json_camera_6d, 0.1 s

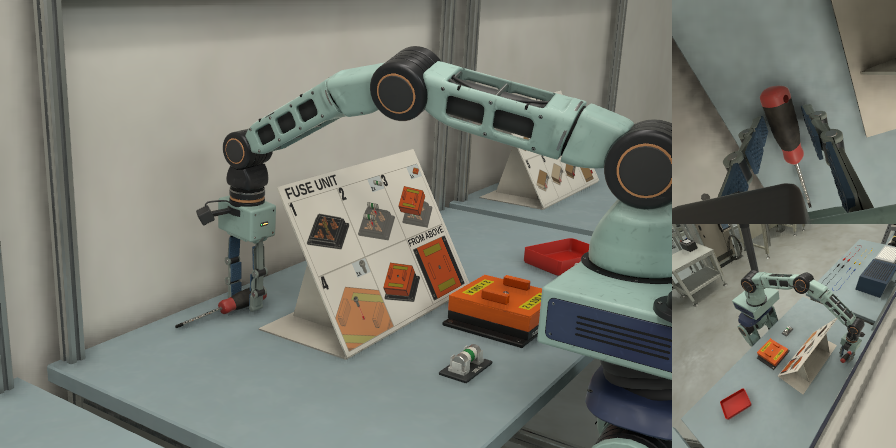R -169 130 1596, -5 94 34, 72 27 -64, 48. Base. Camera 610, 2 -96 -29
{"arm": {"position": [-0.169, 0.130, 1.596], "rotation": [0.697, -0.207, 0.687, 0.715, 0.271, -0.644], "gripper": 0.048}, "base": [0.000, 0.000, 0.000]}

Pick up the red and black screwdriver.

{"arm": {"position": [-0.169, 0.130, 1.596], "rotation": [0.697, -0.207, 0.687, 0.715, 0.272, -0.644], "gripper": 0.048}, "base": [0.000, 0.000, 0.000]}
